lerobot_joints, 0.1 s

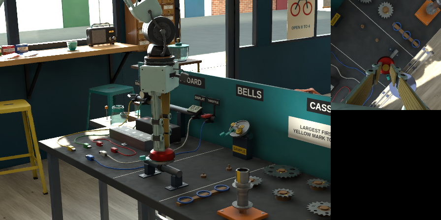R joints 23 30 119 0 31 -146, 620 -249 128, 0 0 -100, -84 -54 0, 33. Torso joints 159. Camera -331 -1554 616, 58 78 -23, 80 -60 -3
{"j1.pos": 22.9, "j2.pos": 29.9, "j3.pos": 119.4, "j4.pos": 0.1, "j5.pos": 30.9, "j6.pos": -145.6, "grip.pos": 19, "t1.pos": 159.4}

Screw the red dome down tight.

{"j1.pos": 22.8, "j2.pos": 29.9, "j3.pos": 119.4, "j4.pos": -0.1, "j5.pos": 30.9, "j6.pos": -164.2, "grip.pos": 18, "t1.pos": 159.4}
